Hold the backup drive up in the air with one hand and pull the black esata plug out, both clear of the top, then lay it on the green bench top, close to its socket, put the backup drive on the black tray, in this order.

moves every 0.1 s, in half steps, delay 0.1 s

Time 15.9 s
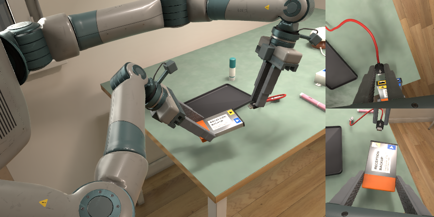C533 R516627412568572517523500403074e463594318 L554619426470595493523500403020e501559474

R496496499
hold
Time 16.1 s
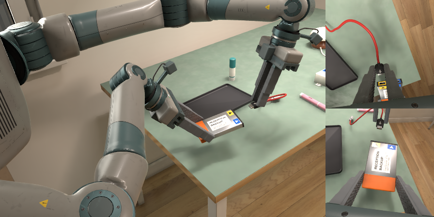C533 R516628412568572516523500403074e463594318 L555619426471595493523500403020e501558474

L496500499500502500500
L495510505501508504500
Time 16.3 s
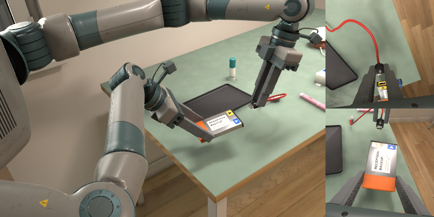C533 R516628412567572516523500403074e463594318 L555619427471595493523500403020e501558475

L492524512502514508500
L490542522500524512500
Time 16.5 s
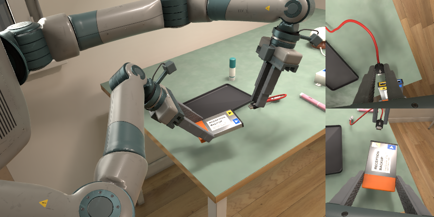C533 R516628412568572516523500403074e463594318 L554620427469595494520500402020e501559474

L488556529501530514500
L485564536501534514500
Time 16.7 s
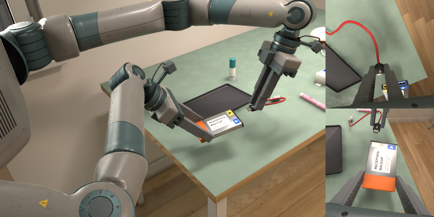C533 R516628412568572516523500403074e463594318 L554624429465594496513501401020e501560472

L485566538501536516500
L485566538501538516500
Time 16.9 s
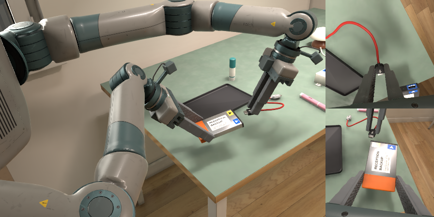C533 R516628412567572516523500403074e463594318 L553630432461592500502501400020e502563470

L485566536501538516500
L486562531501532514500
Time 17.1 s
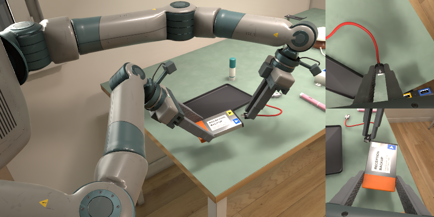C533 R516628412568572516523500403074e463594318 L552635435457590504494501400020e503567468

L489558527500526512500
L491546516499516506500
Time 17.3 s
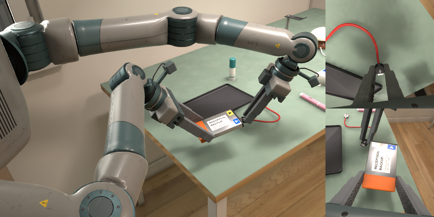C533 R516628412568572516523500403074e463594318 L551642439453587510481501402020e504570465

L493536508
L496520501
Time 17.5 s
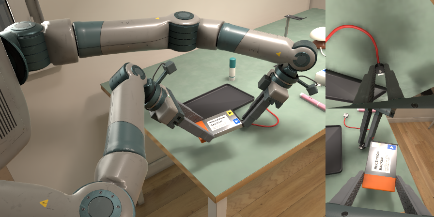C533 R516628412567572516523500403074e463594318 L550647440451586512476500403020e504573462

L496510501500502500523
L498502498
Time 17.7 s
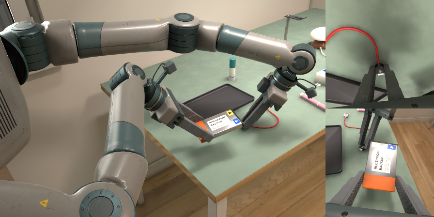C533 R516628412568572516523500403074e463594318 L550649440451587512476500403021e504574463

hold
hold
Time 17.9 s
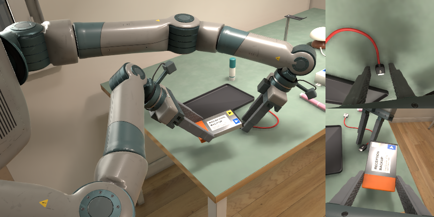C533 R516628412568572516523500403074e463594318 L550649440451586512475500403043e504575462

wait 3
L500480498
L502460498500498498505
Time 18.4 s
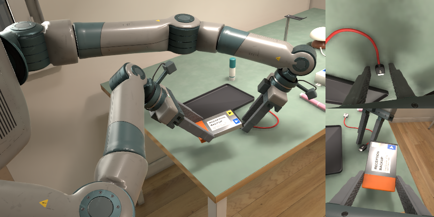C533 R516628412568572516523500403074e463594318 L550649440451586512475500403043e505575462

L504430491501498496500e505456495
L501406487500496492508e502432510
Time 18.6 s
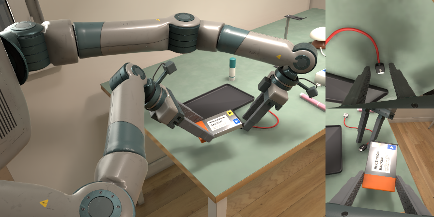C533 R516628412567572516523500403074e463594318 L551647440451587512475500403048e505573462

Re500498500 L493394475501490484500e490412539
L479394468501484473510e475412568
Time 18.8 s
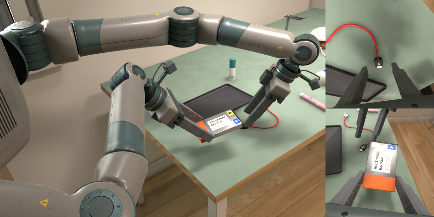C533 R516628412567572516523500403074e463594318 L552639439453587512476501403056e505568463

L467398460499480467500
L462402457499478464509
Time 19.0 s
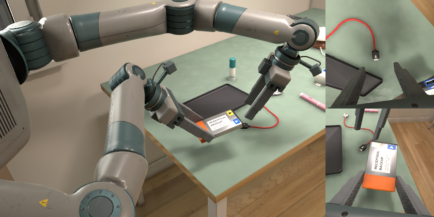C533 R516628412567572516523500403074e463594318 L551630437459591511480503402066e503559469

L460414455499476464500
L460428455499476464509
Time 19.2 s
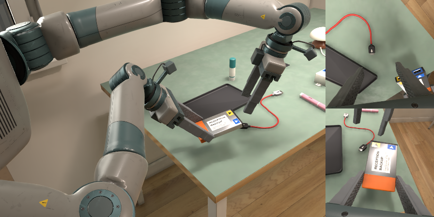C533 R516628412567572516523500403074e463594318 L548622433469595508487504401075e499553477

L456444456499476464500
L454460454499478464508
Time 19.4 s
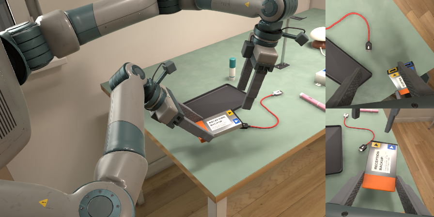C533 R516628412567572516523500403074e463594318 L545616430477597507493505400085e496549483

L448480456499478464500
L446494456499478464506
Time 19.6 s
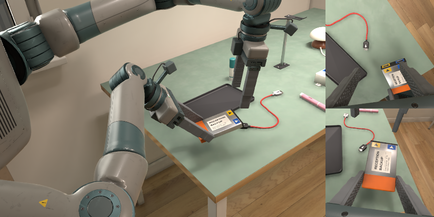C533 R516628412567572516523500403074e463594318 L541611425491599505502506400092e493547488

L444504456499478464500
L444508458497478466503
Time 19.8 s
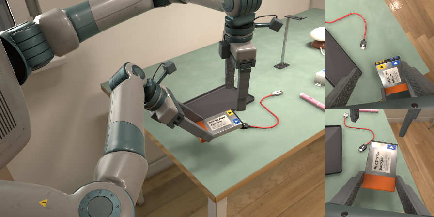C533 R516628412567572516523500403074e463594318 L536611422502600505510505401098e491546491

L452510465498482470500
L462508473499486478500
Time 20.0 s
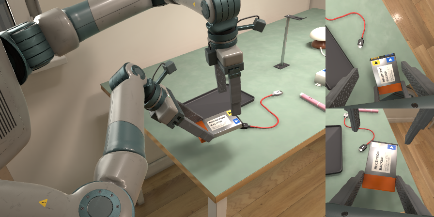C533 R516628412567572516523500403074e463594318 L532611418513599505517503401101e489546492

L476504483500492488500
hold
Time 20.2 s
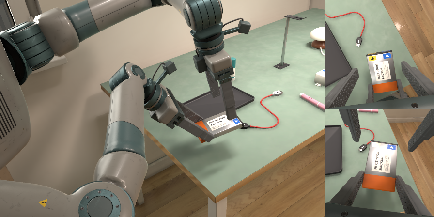C533 R516628412567572516523500403074e463594318 L528612416521598506522501402101e489546493

hold
hold
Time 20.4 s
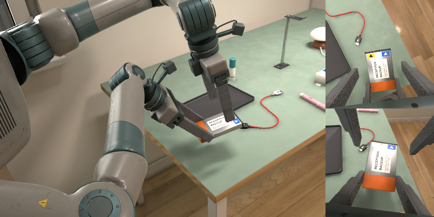C533 R516628412568572516523500403074e463594318 L527613415523597506523501403101e490546492

L502512500
L504528501500500500495
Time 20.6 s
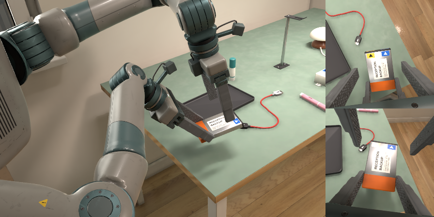C533 R516628412567572516523500403074e463594318 L527613415523597506523500403101e490546492

L509548504e504518499
L513558505
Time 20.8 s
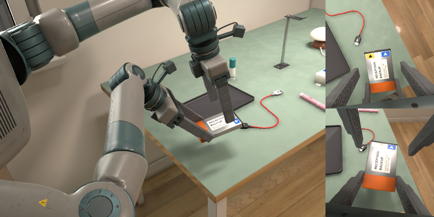C533 R516628412568572516523500403074e463594318 L527615415523597506523500403097e490547492

L511554504
L507542503
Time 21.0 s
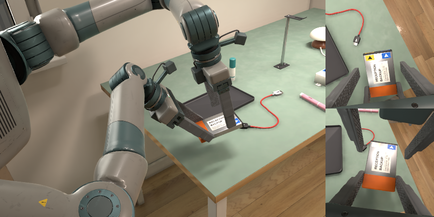C533 R516628412568572516523500403074e463594318 L529620415522597506523501403096e490549492

L504524501
R498496498 L500512500
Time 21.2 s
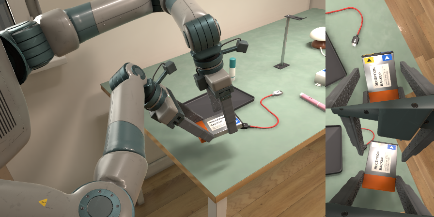C533 R516628412568572516523500403074e463594318 L530625416522597506523501403096e490551492

L500502498
hold
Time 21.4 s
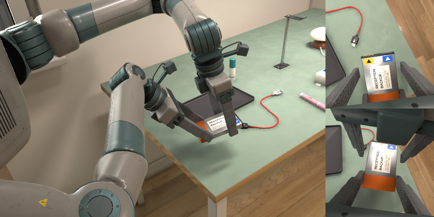C533 R516628412567572516523500403074e463594318 L530626416522597506523501403096e491552492

hold
L498498498500500500460
L498498498500500500460
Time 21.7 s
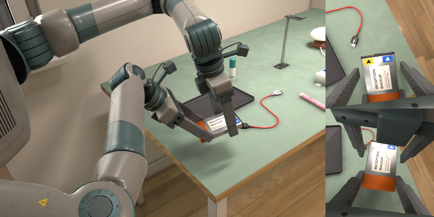C533 R516628412567572516523500403074e463594318 L530626416522597506523500403096e491552492

L498498498500500500460
L498496498500500500460
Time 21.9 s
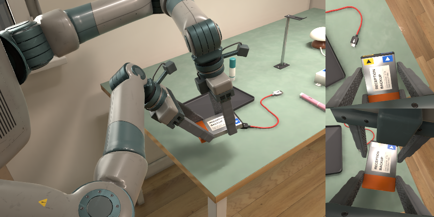C533 R516628412567572516523500403074e463594318 L530627416522597506523500403074e491552492

L498496498500500500490
L496496499500500500490
L496498499500500500490
hold
L498498498
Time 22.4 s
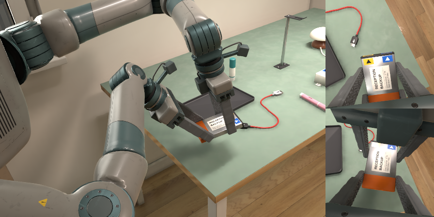C533 R516628412567572516523500403074e463594318 L530627416522597506523500403074e491552492

hold
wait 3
R498498498500500500526
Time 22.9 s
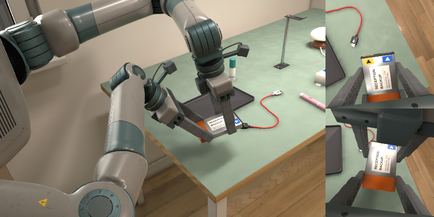C533 R516628412567572516523500403074e463594318 L530627416522597506523500403074e491552492

hold
hold
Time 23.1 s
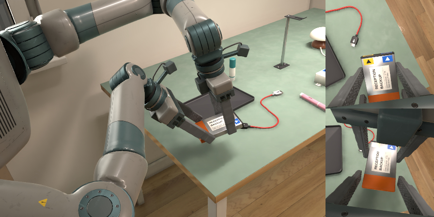C533 R516628412567572516523500403099e463594318 L530627416522597506523500403074e491552492

hold
R489490498e504488497
R478476494e509468494
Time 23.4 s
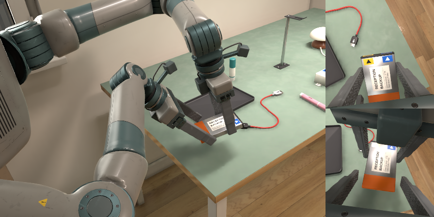C533 R516628412567572516523500403100e463594318 L530627416522597506523500403074e491552492

R460456486e513450483
R441436471e512444471
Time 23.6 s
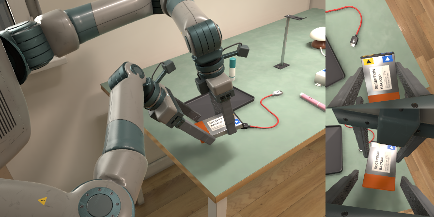C533 R515626412567572516523500403100e463592317 L530627416522597506523500403074e491552492

R432428449e512424450 L497496507500498500500
R433432422e505430427 L497498523498496502500
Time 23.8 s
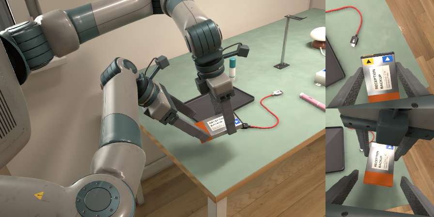C533 R510622410568572516523500403100e465587315 L530627416522597506523500403074e491552492

R442442400e497444407 L498500547497492505500
R449450390e487470399 L499502576497488507500
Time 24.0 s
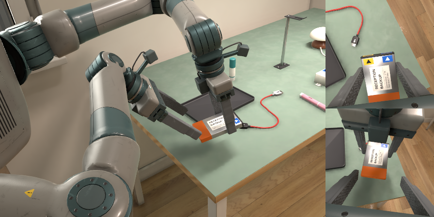C533 R504615404568572517523500403100e465580310 L530627417522597506524500403074e490552493

R459460400e484478411 L500504598496484509500
R470468423e485484428 L501506612496482511500
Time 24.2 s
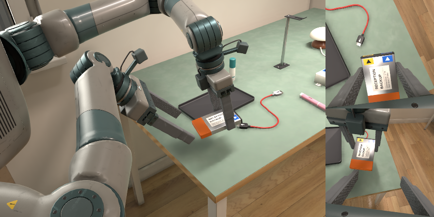C533 R500611395568572517524501403100e465577301 L530627423520598505527500404074e487553498

R480480451e489492457 L500506618496480511500
R489488476 L500506618496480511500
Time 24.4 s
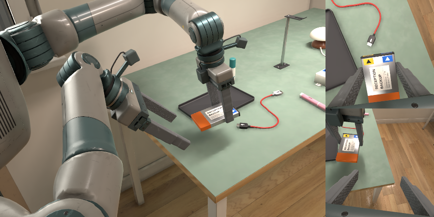C533 R497608387568572517524500403100e463575294 L531628432516599505532499405074e481555505

R494496489 L502506620496480511500
L500506618496482511500
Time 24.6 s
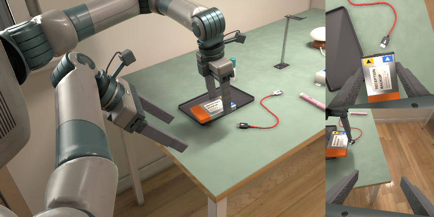C533 R496607384568572517524500403100e463575291 L531629443513599504538499408074e475556511

L500508618496482511500
R498498498 L500510616496482509500
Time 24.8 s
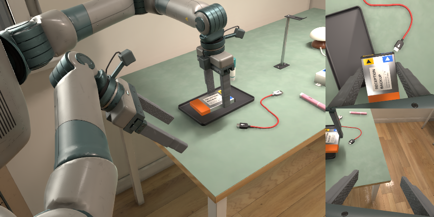C533 R496607384567572516523500403100e462575291 L531630454509600503543499410074e470558516

L500522608496482509500
L500538590497484507500
